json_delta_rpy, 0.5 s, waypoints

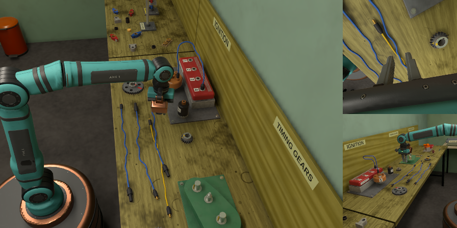R 670 80 968, -2 -6 -100, 97 -25 0, 24. Camera 513 -836 1884, 16 69 -71, 98 -19 3

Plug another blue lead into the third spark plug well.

{"arm": {"position": {"x": -16.0, "y": -157.1, "z": -30.0}, "rotation": {"roll": -29.8, "pitch": 7.1, "yaw": 17.9}}}
